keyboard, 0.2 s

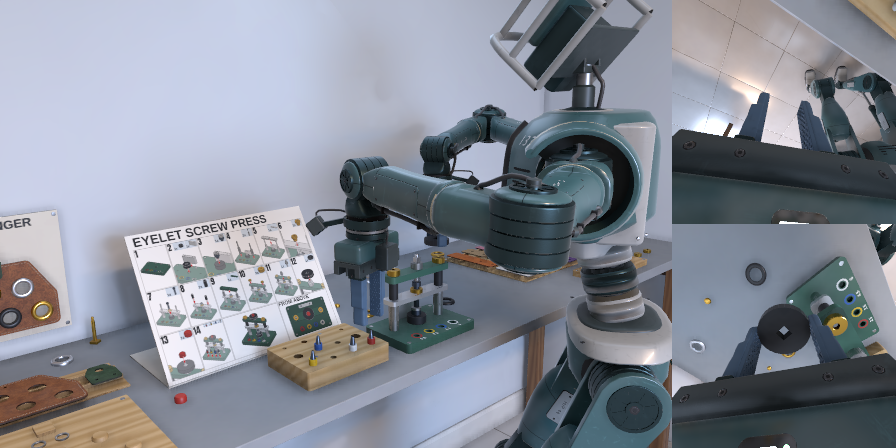R 227 357 1394, 1 100 0, 23 0 -97, 56. L 41 342 885, 0 100 1, 59 -1 81, 35. Base. Camera 540, -1 22 98, 100 3 0

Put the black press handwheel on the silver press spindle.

R> a22 r12 s39 e3 x10
